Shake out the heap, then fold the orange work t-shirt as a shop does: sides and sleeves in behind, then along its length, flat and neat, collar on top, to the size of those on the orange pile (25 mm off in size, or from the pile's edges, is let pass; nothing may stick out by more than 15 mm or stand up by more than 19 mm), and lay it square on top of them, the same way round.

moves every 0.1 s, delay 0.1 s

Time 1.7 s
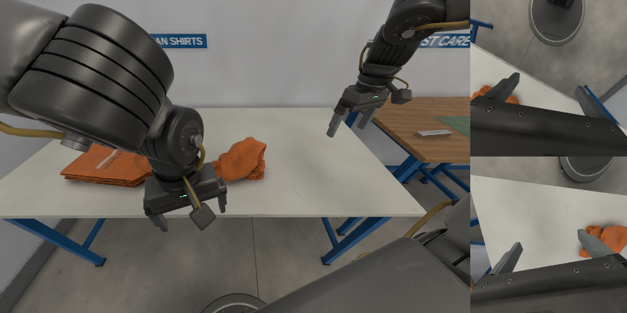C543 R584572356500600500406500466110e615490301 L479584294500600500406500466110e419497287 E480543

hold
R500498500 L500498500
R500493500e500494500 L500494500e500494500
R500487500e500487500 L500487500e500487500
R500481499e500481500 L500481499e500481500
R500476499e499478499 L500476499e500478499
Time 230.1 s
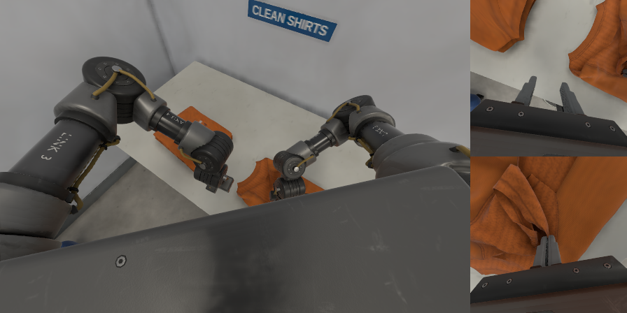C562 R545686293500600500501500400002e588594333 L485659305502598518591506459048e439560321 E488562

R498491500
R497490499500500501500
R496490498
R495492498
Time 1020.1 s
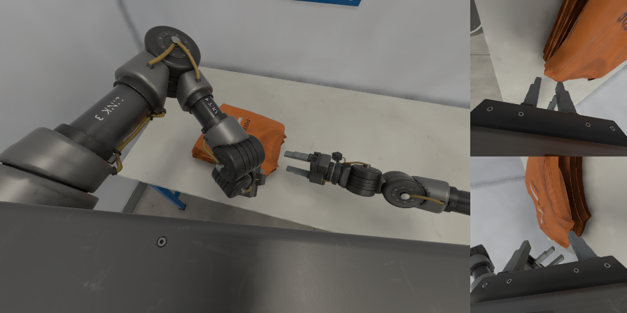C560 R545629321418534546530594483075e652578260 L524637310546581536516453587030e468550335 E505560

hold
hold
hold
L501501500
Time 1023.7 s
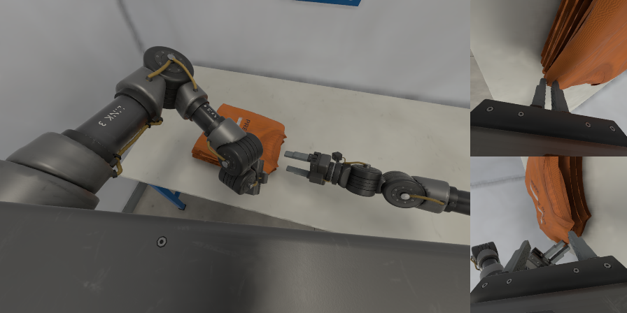C560 R545629321418534546530594483075e652578260 L527644313546581536516453587012e463560336 E505560

hold
L500500500500500500497
hold
hold
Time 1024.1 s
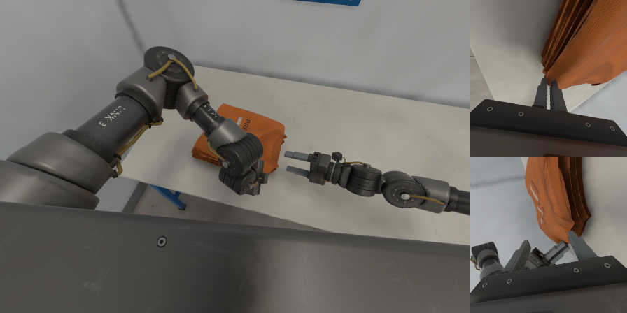C560 R545629321418534546530594483075e652578260 L527644313546582536516453587008e463560336 E505560

hold
L499500499500500500497
hold
L500500498
L500500498
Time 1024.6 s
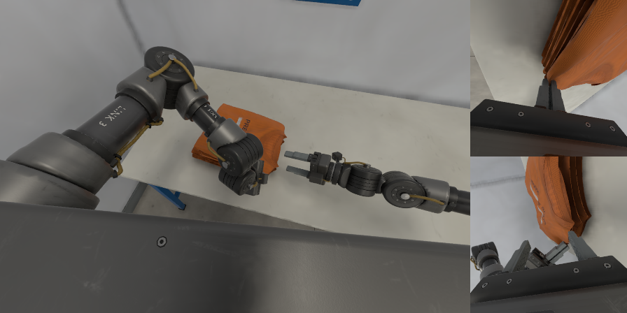C560 R545629321418534546530594483075e652578260 L527644313546582536516453587003e463560336 E505560

hold
hold
hold
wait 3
L500498500
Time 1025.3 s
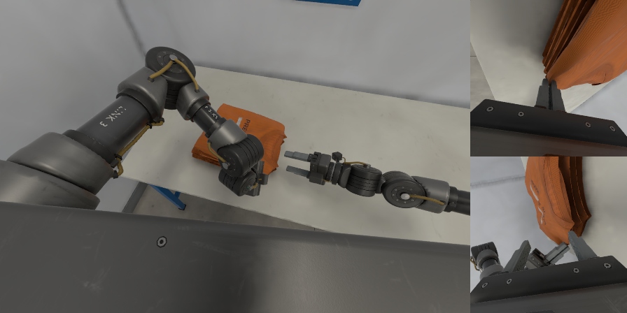C560 R545629321418534546530594483075e652578260 L527644313546582536516453587003e463560336 E505560

L500497500
L500495500
L500494500
L500493500
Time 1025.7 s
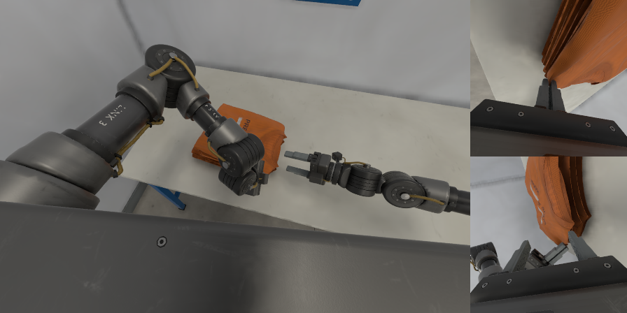C560 R545629321418534546530594483075e652578260 L527642313546582536516453587003e464558336 E505560

L500492501
L500491501
L500491501
L501492501
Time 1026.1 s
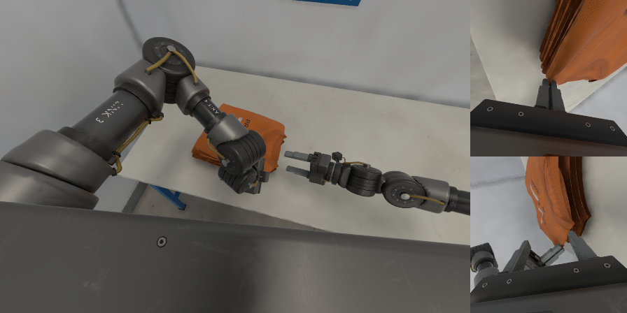C560 R545629321418534546530594483075e652578260 L527639313546581536516453587003e465554336 E505560

L501492502
L500491502
L500491503
L500492503
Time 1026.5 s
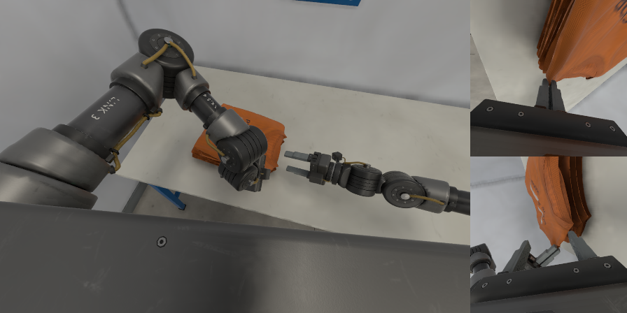C560 R545629321418534546530594483075e652578260 L527635314546582536516453587003e464551336 E505560

L500492503
L500492504
L500492504
L500493503
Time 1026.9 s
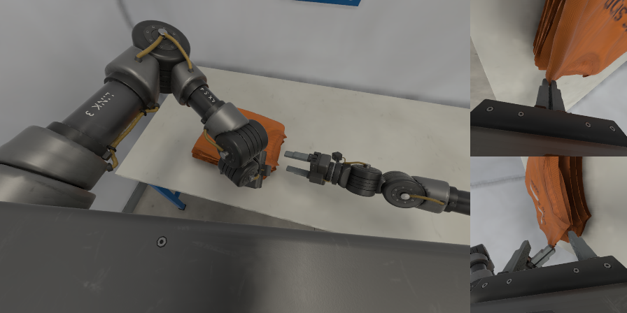C560 R545629321418534546530594483075e652578260 L527632315546582536516453587003e463548336 E505560

L500494503
L500495503
L500497502
L500498501
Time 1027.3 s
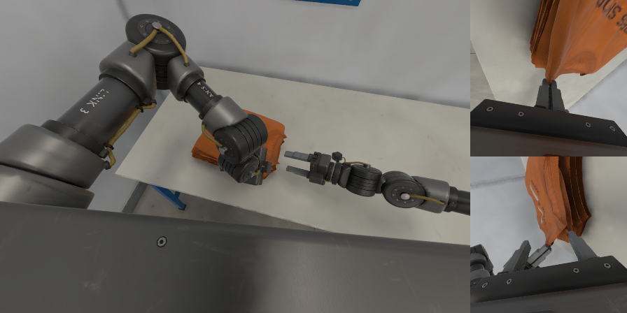C560 R545629321418534546530594483075e652578260 L527630317546582536516453587003e462546337 E505560

hold
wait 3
R499500500 L500499500
R499501501500500501497 L500498501e501495500
R498502502500500501497 L500496501
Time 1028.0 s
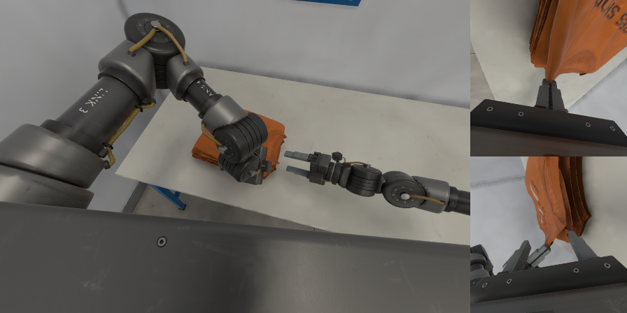C560 R545629321418534546530594483075e652579260 L527630317546582536516453587003e462545337 E505560

R498503502 L500495502
R497503502 L500494503
R497503503500500499495 L500494503
R497504504 L500493503
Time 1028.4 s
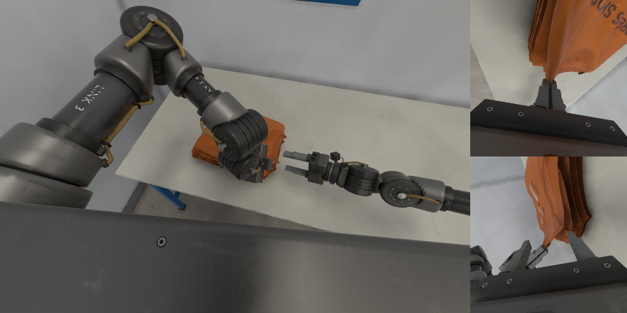C560 R544630322418533546529594483067e651580261 L527628318546582536516453587003e461543337 E505560

R497504504500501500497 L500493503
R497504503 L501493504
R496503503500500500497 L501493503
R497503503 L500493503
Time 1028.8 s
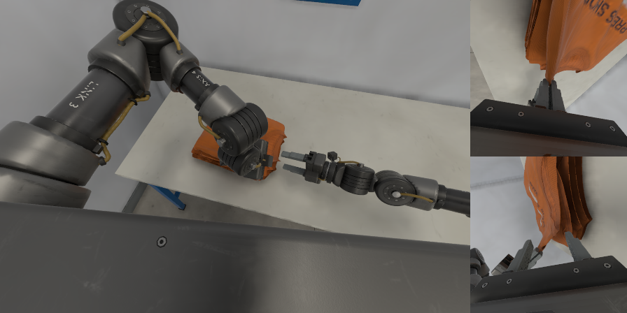C560 R543631323418534547529594483061e650582263 L528625319546582536516453587003e460540337 E505560

R497503503e498500506 L500494502
R498502502 L500496502
R499501501 L500497501
R500501501
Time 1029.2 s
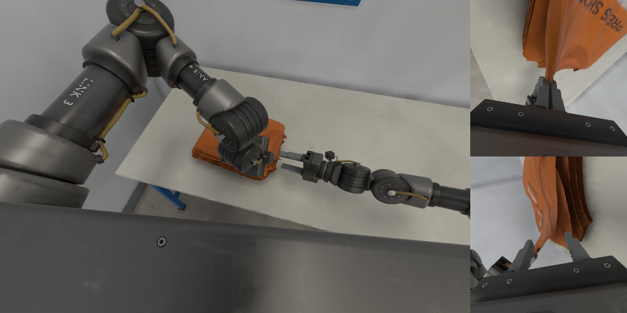C560 R542633324418534546529594483061e649582265 L528623320546582536516453587003e459539337 E505560

hold
hold
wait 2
R500500501500500500497 L500499501
R501500502501499501495 L500498501
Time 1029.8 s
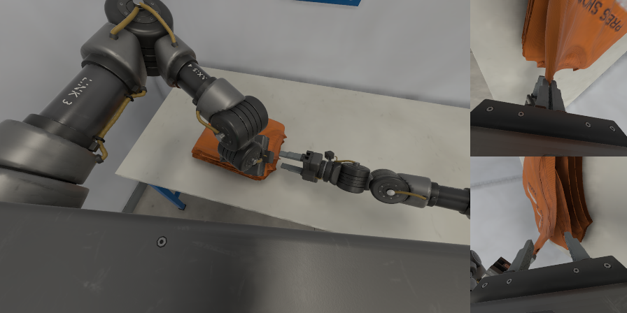C560 R542633325418534546529594483061e649582265 L528623320546582536516453587003e459539337 E505560

R502500503 L499497502
R504501504501498501500 L499496502
R505501506501497502497 L499494503
R505501507501497502493 L499493503
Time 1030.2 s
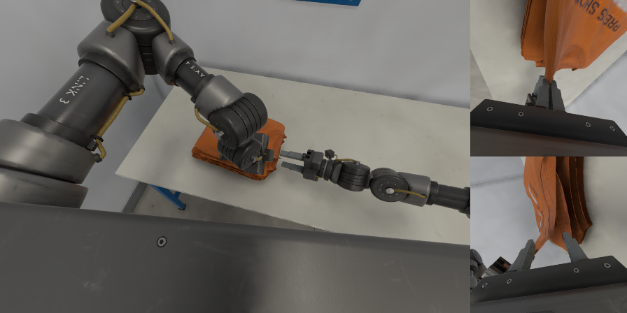C560 R543633327416531544528595485053e649582265 L528621321546582536516453587003e458537337 E505560

R505502507501497502500 L499493504
R505502507501497502497 L499493503
R505502507501497502500 L499494503
R505501507501497502496 L499494503
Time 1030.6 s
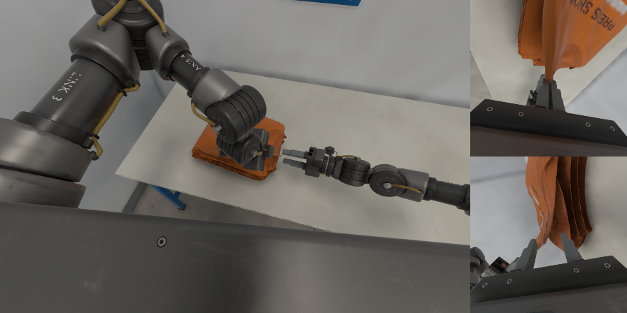C560 R546634330413528541526596488046e648582266 L527618322546582536516453587003e456535337 E505560

R505501506501496502500 L499493504
R505502506501497502497 L499493504
R504502507501497502500 L499494503
R503501506 L499495502
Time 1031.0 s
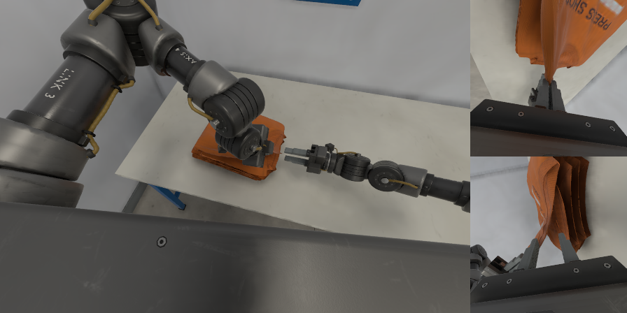C560 R548635332411525538523597490039e648582267 L527616324546582536516453587003e454533337 E505560

R503500504500498501500 L499496502
R502500503 L499497501
R501500502
L500499500
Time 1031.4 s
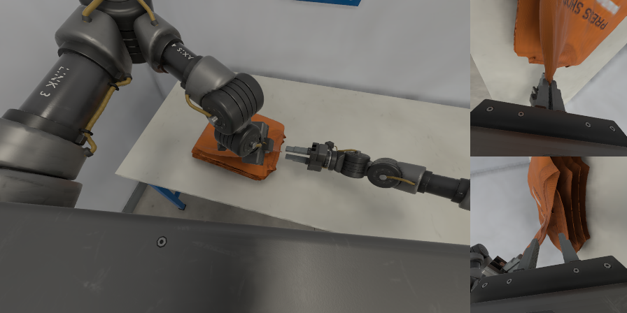C560 R548635334410524536523597491039e647582268 L527614324546582536516453587003e453532337 E505560

hold
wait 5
R499500500501499500500
R499500501501498500503
R498499502500497500500
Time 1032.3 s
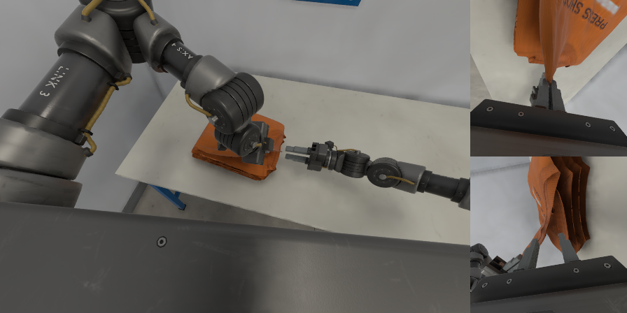C560 R548635334410524535523597492040e647582269 L527614325546582536516453587003e453532337 E505560

R497498503500496500504
R496498504500496500500
R496498504500495500500
R496498504500495500500
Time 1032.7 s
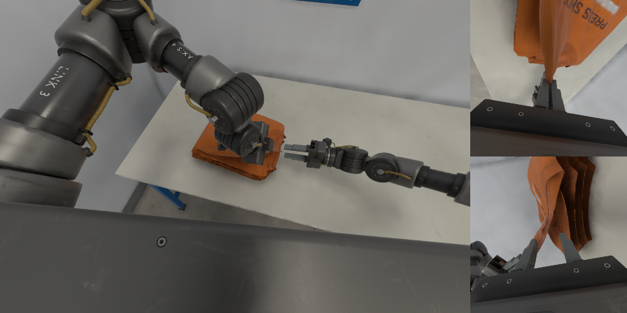C560 R547634335408524530523597493044e646582272 L527614325546582536516453587003e453532337 E505560

R496498503500495500500
R496498503500495500505
R496498503500495500500
R496498503500495500500
